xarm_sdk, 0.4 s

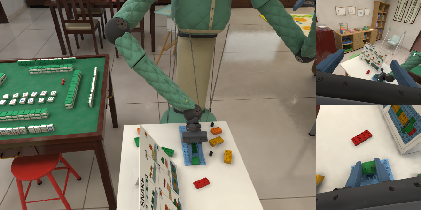R 896 -30 18, 76 10 -64, 12 -99 -1, 31. L 657 346 603, 78 -61 -15, -63 -77 -11, 110. Camera 1581 -134 852, -78 -7 -62, -9 100 0
right.set_servo_cartesian([895.5, -30.2, 18.4, -179.5, -50.1, 6.7])
right.set_gripper_position(236)
left.set_servo_cartesian([656.9, 345.9, 602.6, -144.3, -79.2, -74.5])
left.set_gripper_position(850)

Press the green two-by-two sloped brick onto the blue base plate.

right.set_servo_cartesian([896.2, -30.9, 17.0, -179.6, -50.0, 6.8])
right.set_gripper_position(321)
left.set_servo_cartesian([659.3, 346.0, 601.7, -144.2, -79.1, -74.6])
